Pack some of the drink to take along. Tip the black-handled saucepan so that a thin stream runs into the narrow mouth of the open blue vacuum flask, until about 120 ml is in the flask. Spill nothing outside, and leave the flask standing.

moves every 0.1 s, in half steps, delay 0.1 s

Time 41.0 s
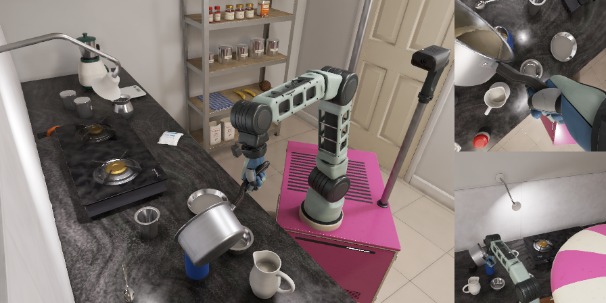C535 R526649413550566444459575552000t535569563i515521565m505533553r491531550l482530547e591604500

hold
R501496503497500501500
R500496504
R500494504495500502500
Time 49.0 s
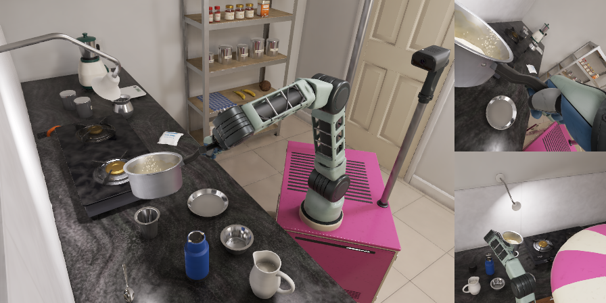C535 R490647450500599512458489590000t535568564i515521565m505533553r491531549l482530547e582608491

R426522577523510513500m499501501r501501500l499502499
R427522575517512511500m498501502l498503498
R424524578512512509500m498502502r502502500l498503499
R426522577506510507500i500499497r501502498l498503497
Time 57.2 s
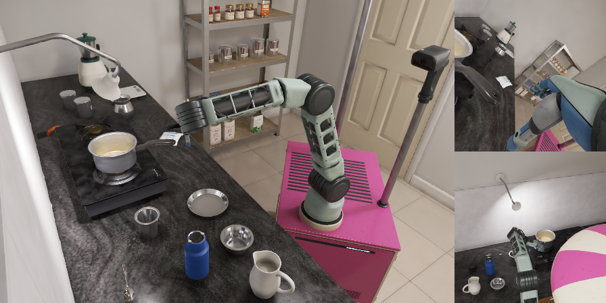C535 R469647491498595532484468593080t513489603i518589604m503590605r490590602l477588586e572610495

done
